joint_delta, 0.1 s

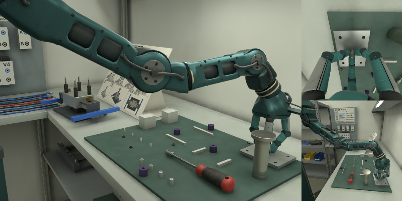R joints 59 53 46 -9 -59 -165, 390 -547 35, 1 0 -100, -31 95 0, 10, tips 0 -14 151, 13 8 152, -9 5 151. Torso joints 665. Base. Camera -393 -400 361, 94 21 -26, 22 -98 0

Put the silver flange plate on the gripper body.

R500505549505446490504t500522487i472483480m525486480 B500500500
